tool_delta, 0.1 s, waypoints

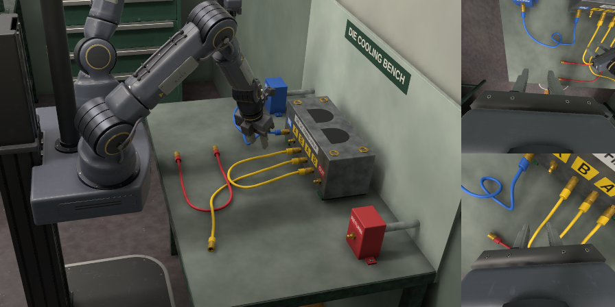R 118 943 1475, 22 94 27, 79 0 -62, 36. L 17 687 1723, 0 100 0, 24 0 -97, 40. Base. Camera 1034, 2 56 83, 100 -3 0

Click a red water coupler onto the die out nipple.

R475421498520500447503 L501500500500500500500
